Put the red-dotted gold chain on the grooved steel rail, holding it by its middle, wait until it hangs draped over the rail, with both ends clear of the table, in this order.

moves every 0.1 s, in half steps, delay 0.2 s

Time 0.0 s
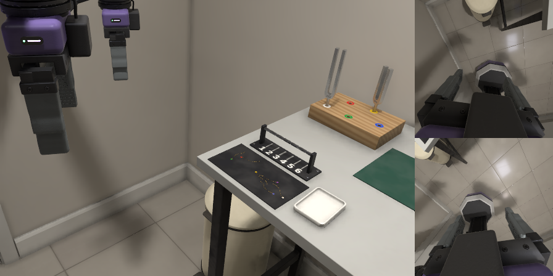C533 R457557341500600500521500402094e422515266 L454578436500600500521500402094e380513473

hold
B505500500
B516500500
B532500500
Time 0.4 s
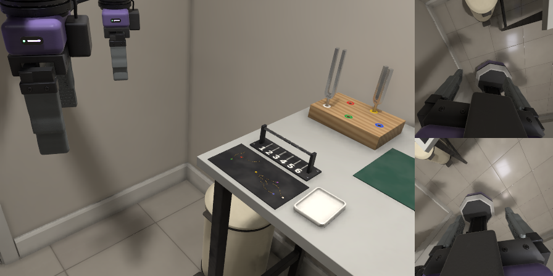C533 R458557341500600500521500402094e423515266 L455578436500600500521500402094e380513474

B547500500
B557500499
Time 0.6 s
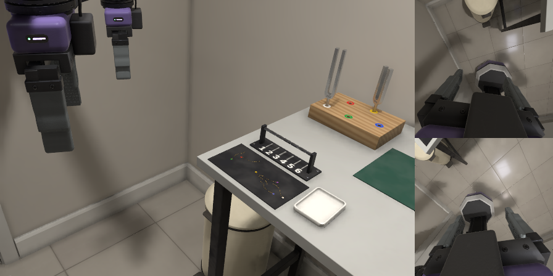C533 R462557342501600500521500402094e428515267 L459578437501600500521500402094e386513475

B561500499
B560500499
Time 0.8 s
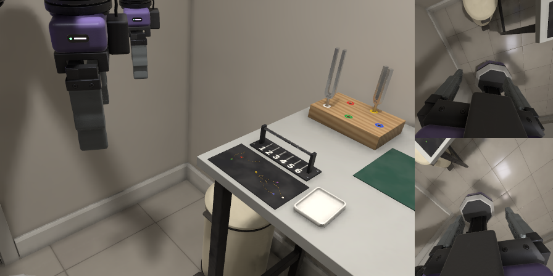C533 R473557345500600500521500402094e439515269 L471578439500600500521500402094e396513477

B553500500
B541500500
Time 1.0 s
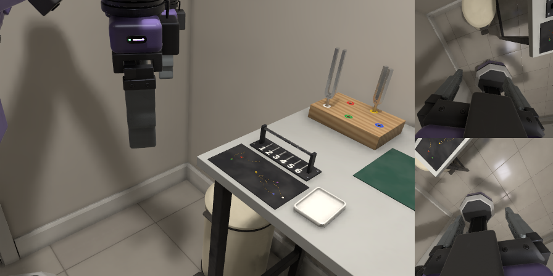C533 R488557348500600500521500402094e450515272 L486578442500600500520500402094e408513479

B524500500
hold
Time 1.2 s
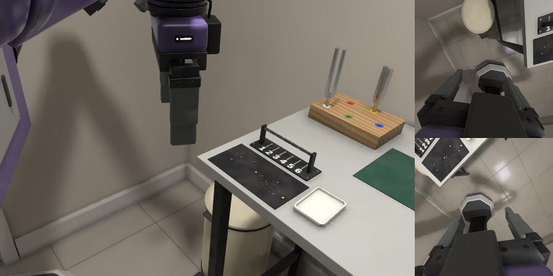C533 R495557349500600500521500402094e459515273 L492579443500600500520500402094e417513481

hold
hold
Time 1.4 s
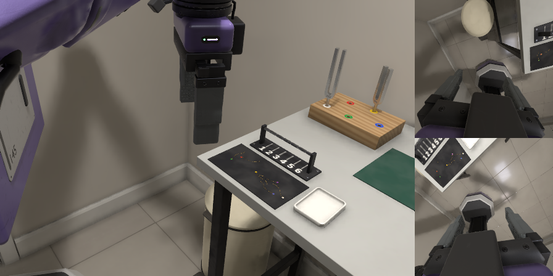C533 R497557349499600500521500402094e462515274 L495579444499600500520500402094e420513482

hold
hold
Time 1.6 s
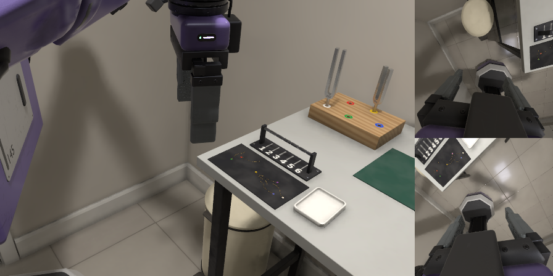C533 R496557349500600500521500402094e461515274 L493578444500600500520500402094e419513482

hold
hold
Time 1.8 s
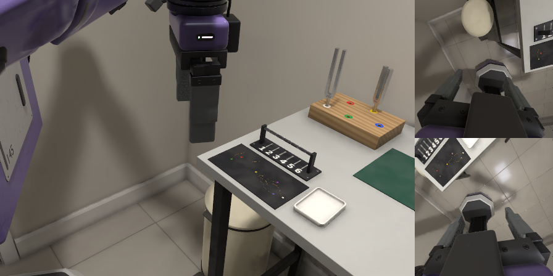C533 R497557349500600500521500402094e461515274 L494578444500600500520500402094e419513482

L512500479500506500489
L530502455500514500468
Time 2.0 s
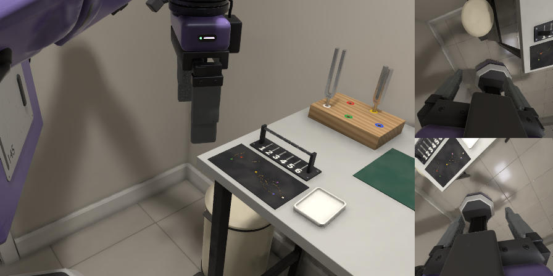C533 R496557349500600500521500402094e461515274 L494578444500600500520500402094e419513482

L552504423500526500500
L568506400500534500479e586498439
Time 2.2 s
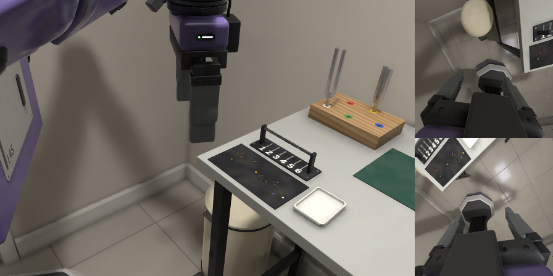C533 R496557349500600500521500402094e461515274 L495578441500600500518500402062e422512480

L575512386500538500500e598506428
L578518381500538500479e600516422
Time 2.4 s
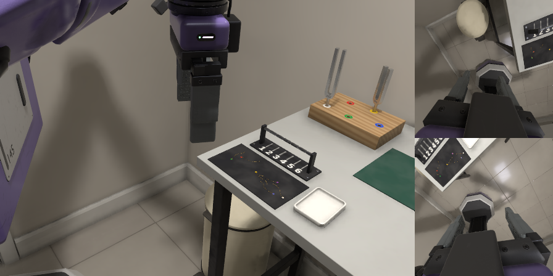C533 R496557349500600500521500402094e461515274 L500579434500600500509500400041e428512475

L578526381499538497500e598526417
L578534383499540497494e592536415
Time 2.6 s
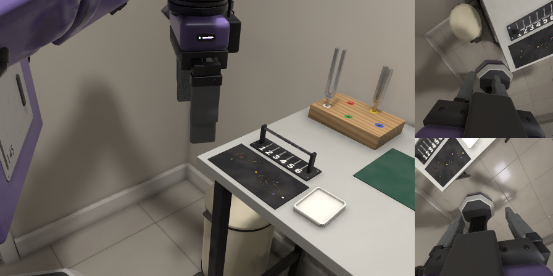C533 R496557349500600500521500402094e461514274 L506580424499600501498501400020e437513468

L574548388499540497500e588546416
L568562394499540497500
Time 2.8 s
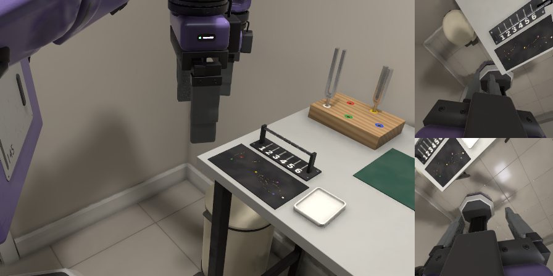C533 R496557349500600500521500402094e461515274 L513582415499600501488501401014e445515461

L557578412499536497500
L544588433499534497500
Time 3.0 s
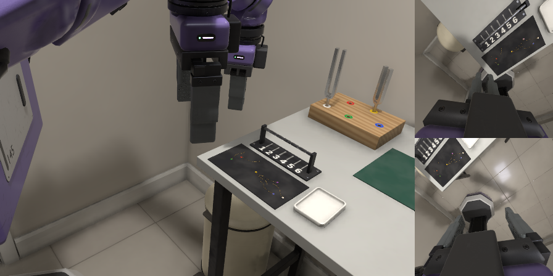C533 R496557349500600500521500402094e461515274 L519587405499600501476500403014e452519454

L529582459499528497500
L516570478499522497500
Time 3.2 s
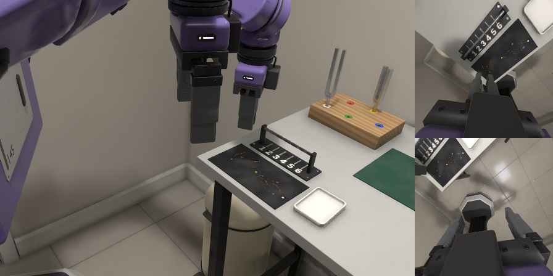C533 R496557349500600500521500402094e461515274 L523596398500600500465500406014e457524448

L507546492
L503528499
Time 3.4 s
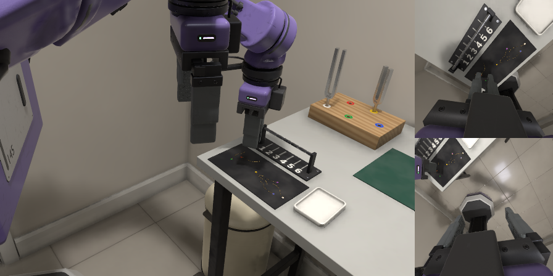C533 R496557349500600500521500402094e461515274 L525601396500600500459500409014e459528446

Le504510506
hold
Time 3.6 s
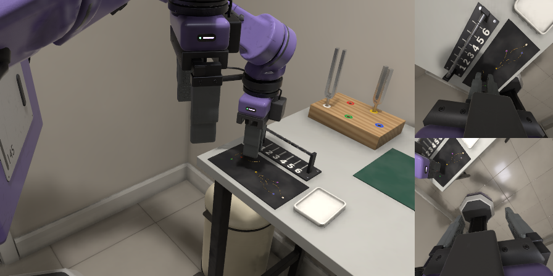C533 R496557349500600500521500402094e461515274 L525603396500600500458500409014e460529446

L500500500
hold
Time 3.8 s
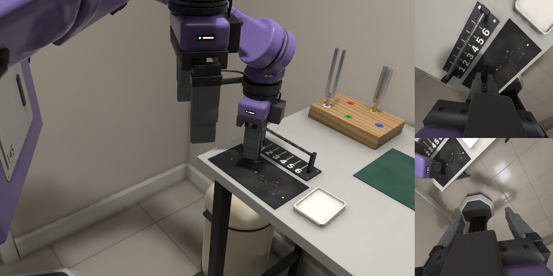C533 R496557349500600500521500402094e461515274 L525604396500600500458500409014e460530447

hold
L498502499
L497506501500502500500
L497510503
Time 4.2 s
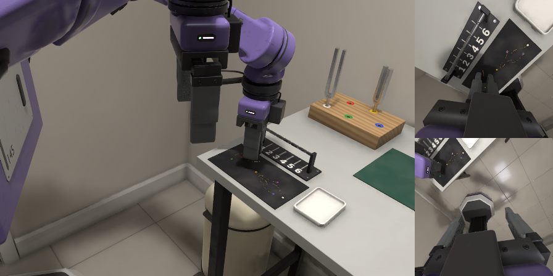C533 R496557349500600500521500402094e461515274 L525604396501600500458500409014e460530447

L497512503
L497512503
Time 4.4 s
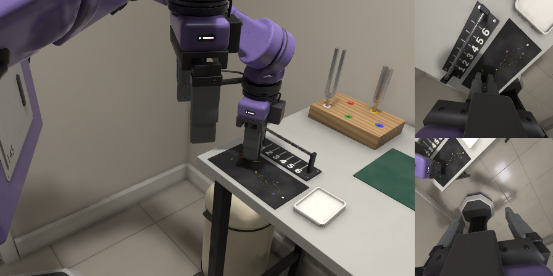C533 R496557349500600500521500402094e461515274 L525604396501600500457500410014e460530447

L497512501499502502500
L499510502
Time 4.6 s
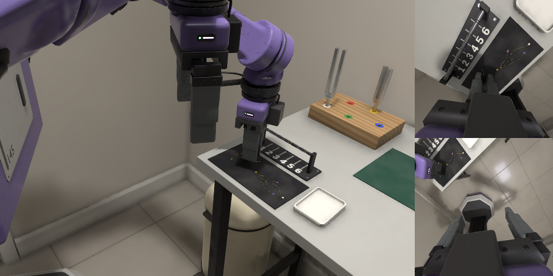C533 R496557349500600500521500402094e461515274 L524605396501600500457500410014e460530448

L499510502
L500510500
